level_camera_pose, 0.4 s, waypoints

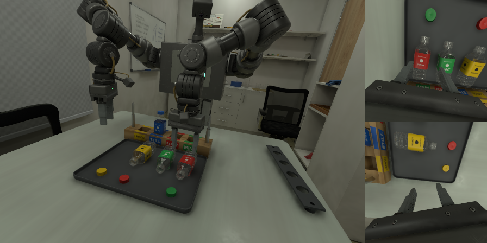R -244 207 564, 0 100 1, 5 1 -100, 50. L 29 275 526, 0 100 0, -93 0 37, 62. Base. Camera 370, 3 33 94, 100 -9 0
R439552391500600501505501400050 L507569382500600500407500537062 B500500500

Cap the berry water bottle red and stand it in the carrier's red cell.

R462575362500600500495500400050 L509573377500600499405500532062
